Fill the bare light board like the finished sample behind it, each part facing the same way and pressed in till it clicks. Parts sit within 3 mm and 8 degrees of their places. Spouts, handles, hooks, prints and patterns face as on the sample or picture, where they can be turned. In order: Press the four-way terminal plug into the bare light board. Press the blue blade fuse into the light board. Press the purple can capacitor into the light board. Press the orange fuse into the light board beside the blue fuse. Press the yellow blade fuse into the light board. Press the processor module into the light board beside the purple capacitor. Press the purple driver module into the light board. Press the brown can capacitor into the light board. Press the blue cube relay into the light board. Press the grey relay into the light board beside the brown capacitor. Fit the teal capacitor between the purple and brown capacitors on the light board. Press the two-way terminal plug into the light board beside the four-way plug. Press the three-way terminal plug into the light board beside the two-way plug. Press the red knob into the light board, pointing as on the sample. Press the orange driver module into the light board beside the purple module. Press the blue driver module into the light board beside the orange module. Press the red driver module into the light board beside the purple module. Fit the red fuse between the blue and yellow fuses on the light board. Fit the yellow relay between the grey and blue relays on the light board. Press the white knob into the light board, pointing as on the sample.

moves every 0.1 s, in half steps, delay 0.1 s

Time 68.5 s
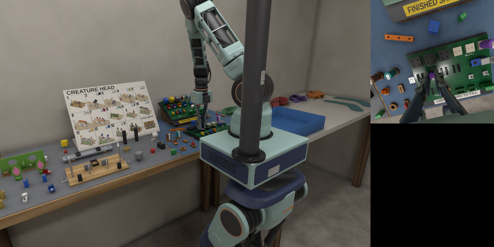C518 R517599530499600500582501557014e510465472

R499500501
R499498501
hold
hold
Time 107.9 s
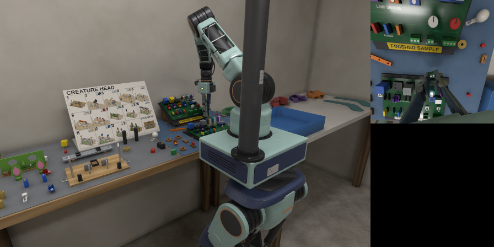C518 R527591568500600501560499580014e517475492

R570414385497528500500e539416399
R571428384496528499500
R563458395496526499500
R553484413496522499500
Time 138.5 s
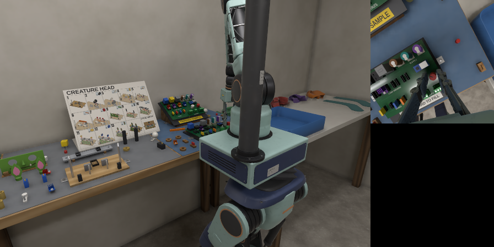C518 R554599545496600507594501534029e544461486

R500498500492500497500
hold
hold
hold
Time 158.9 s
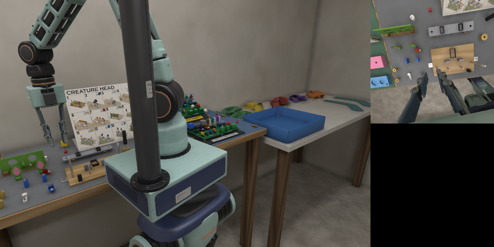C518 R388572425500600501575499567029e456448411

R489578445
R496582476
R498576494
R500558500498502501500
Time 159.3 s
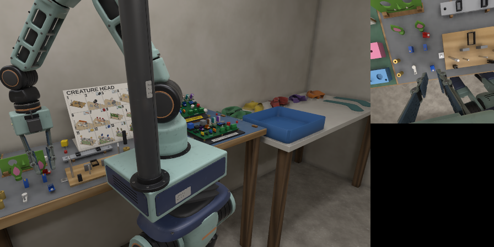C518 R385588410500600501575499566029e444453408

R501536502
R501514502
R501504502
hold
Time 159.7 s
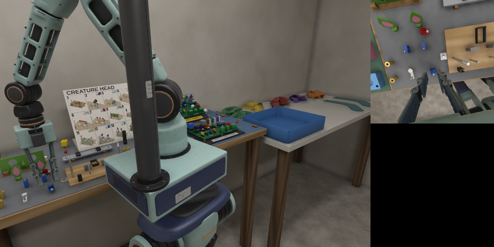C518 R385597410500600500575500566029e438457408

hold
hold
R499504503
R501512504
R499522503
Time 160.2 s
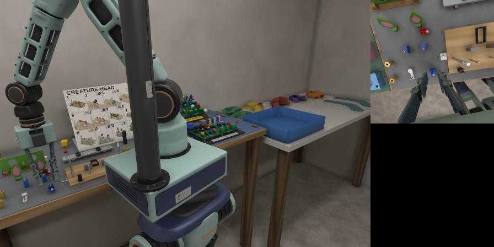C518 R385597411500600500575500566029e438457409

R501530502
R500526500
R500516500
R500508500
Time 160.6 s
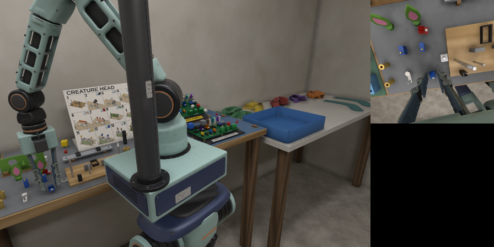C518 R385603411500600500575500566029e434459409

R500502500
hold
hold
R500500500500500500471
hold
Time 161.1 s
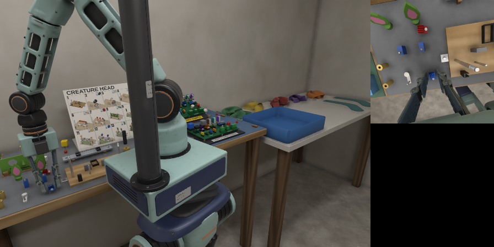C518 R385604411500600500575500566029e433460409

hold
hold
hold
hold
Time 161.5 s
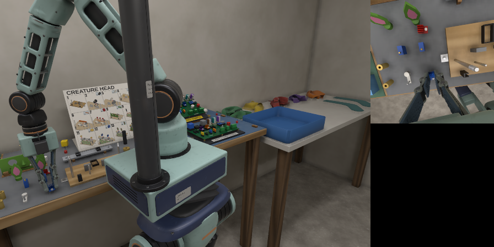C518 R385604411500600500575500566015e433460409

hold
hold
R500492500
R500476500
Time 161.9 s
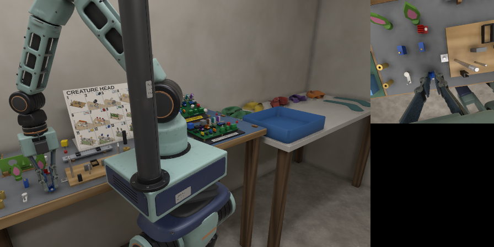C518 R385604411500600500575500566014e433460409

R506450501
R517420500
R542402512
R576398533
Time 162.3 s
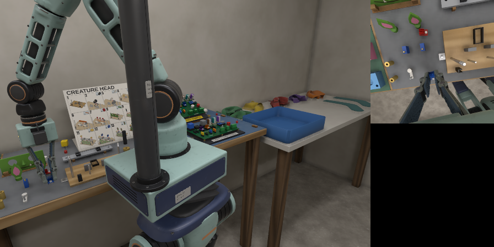C518 R386596411500600500575500566014e442454409

R599402556499502498500
R610406572
R614426581501502497500
R613458587
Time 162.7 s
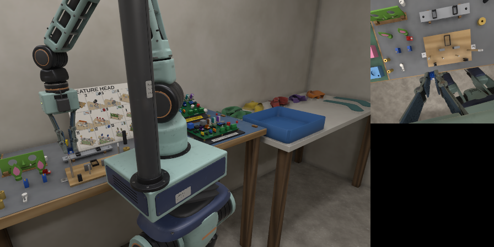C518 R405572422498600500576502565014e473445409

R610484589501504494500
R607498589e559504494
R607502592501502497500e548504496
R606502594
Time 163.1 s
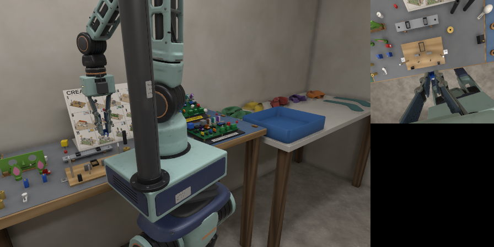C518 R429566441499600499577501563014e492445407

R606500597503502498500
R606502597
R605502595502502496500
R603502597502504496500
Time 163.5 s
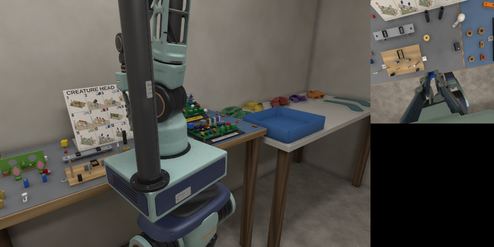C518 R451566461498600499578502563014e497445406

R601502598
R605500600502502496500
R604500601502502496500
R604500601
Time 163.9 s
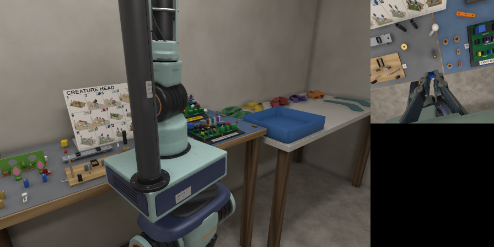C518 R473566482499600499579502561014e486444413

R604508601503502498500
R604520601
R605534603502502496500
R601546600502502496500
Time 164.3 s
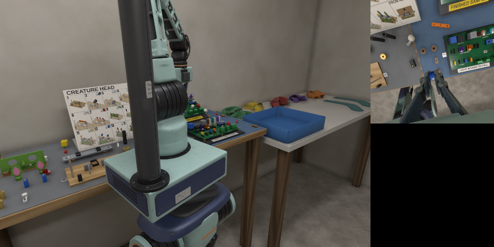C518 R495568504499600499580501560014e470450435

R604554601503502498500
R603556599e532578621
R597558596502502499500
R590558591
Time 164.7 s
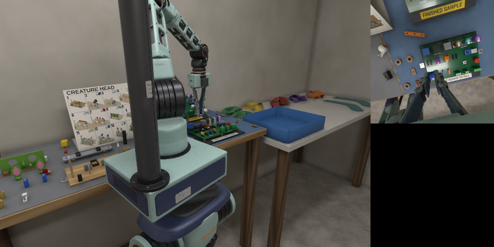C518 R516578525499600499581501559014e472465463

R572560572503502498500
R545558544
R521546520
R506534508
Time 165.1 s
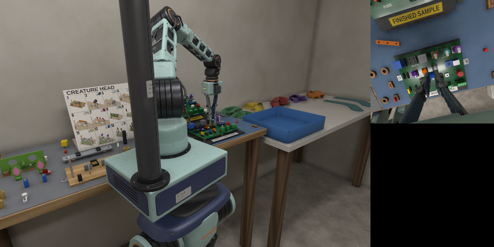C518 R531590540500600499582501557014e482481479

R501518502
hold
R500502500
hold
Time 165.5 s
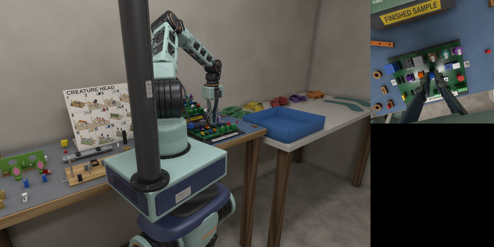C518 R532595541500600500582500558014e483483481

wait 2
R499504503498500501500
R500508507
R499512506498502501500
R499512503
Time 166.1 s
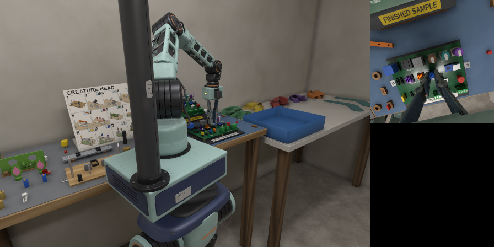C518 R532596542500600499582501557014e484484482

R500516500
R500520500
R500524500
R500532500
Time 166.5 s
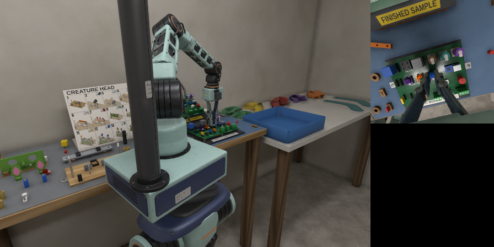C518 R532598542500600499582501557014e484486483

R500534500e497518509
R500538500
hold
hold
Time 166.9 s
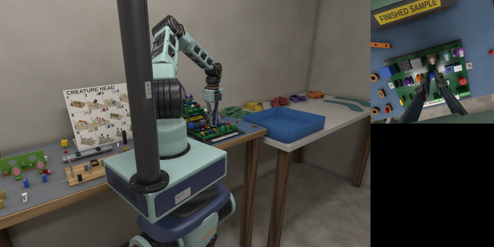C518 R532599542499600500582501557014e484487483

R500514500
R500500500
R500496500
hold
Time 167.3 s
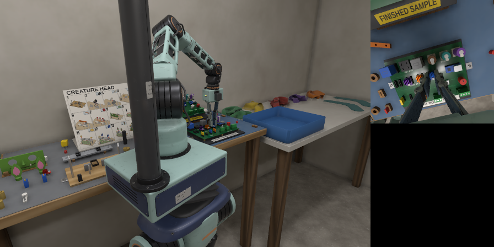C518 R532599542499600499582501557014e484486483

hold
R500496500500500500515
hold
hold
hold
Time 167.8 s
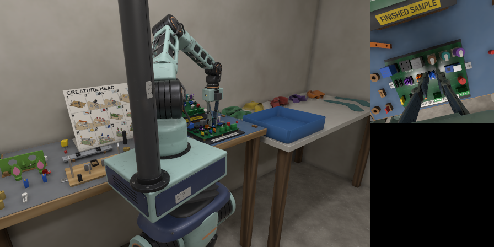C518 R532598542499600499582501557029e484486483

R500494500
R499478498
R490452485
R476424465
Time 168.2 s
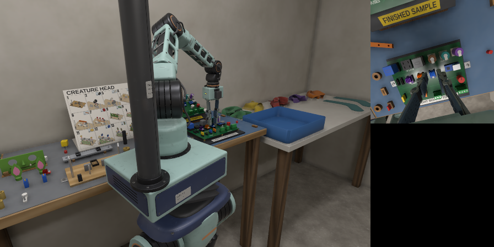C518 R532595542499600499582501557029e483485482

R457412437
R435420416500502500500e448414414
R417442404498504501500e443418403
R406472402e451432405
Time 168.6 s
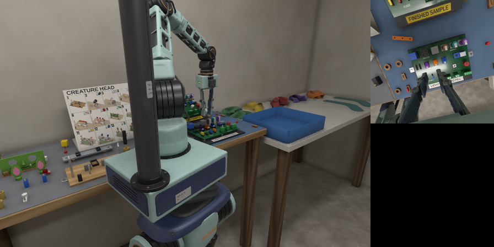C518 R521578527500600500583500556029e476469468

R401494406498502501500e462444407
R396502409
R392502414497502499500
R390502418497504499500
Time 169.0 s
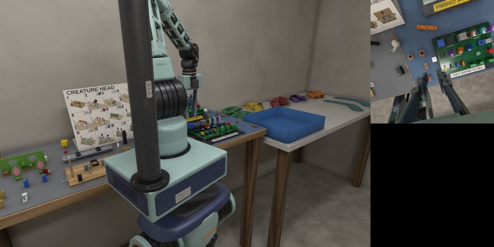C518 R499576507500600501584500555029e467455446

R391500422
R389500424497502502500
R387500427497502502500
R385502431498502501500
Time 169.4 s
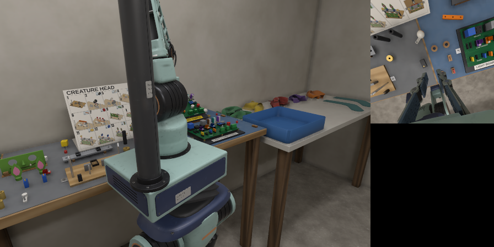C518 R475576490500600500585500553029e468448427

R383500433498504501500
R381500434
R384500437498502501500
R379500438498502501500
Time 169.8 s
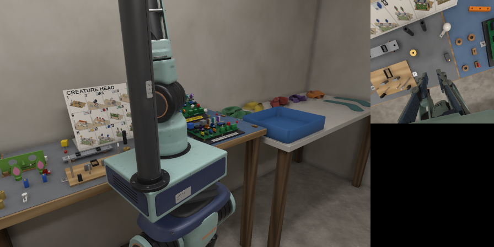C518 R450576475500600500585500552029e473445417

R379498440499504503500
R377498441e454506483
R378500443498502501500
R374500444498502501500
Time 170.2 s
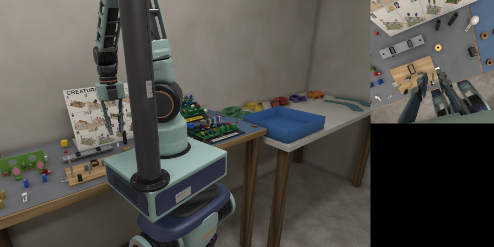C518 R424576462501600500586499550029e467446413

R377500444499504503500
R377498444
R376504447499502503500
R373512449
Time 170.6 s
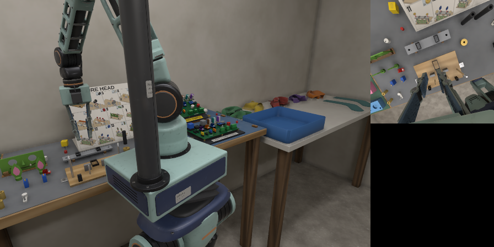C518 R397576449501600500587499549029e453449409

R377532451498502501500
R381556454e403560475
R402574463499502503500
R432578476
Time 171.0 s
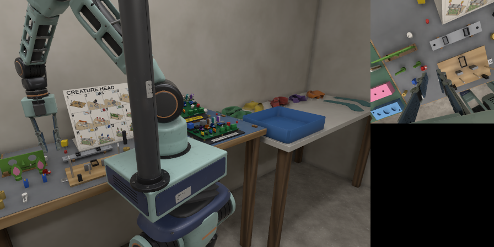C518 R371585438501600500588499548029e433460403

R464566491
R487544499
R498526501
hold
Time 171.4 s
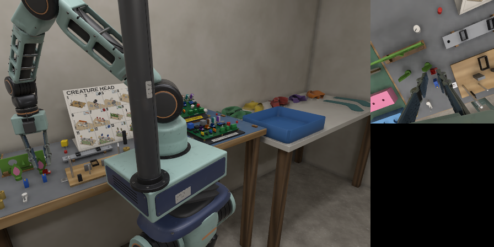C518 R364597436501600500588500547029e422469402

hold
hold
hold
hold
R503504498
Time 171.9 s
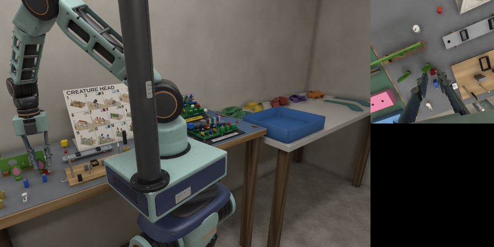C518 R364597436500600500588500547029e421469403

R504510495
R504520495
R502528496
R500524500
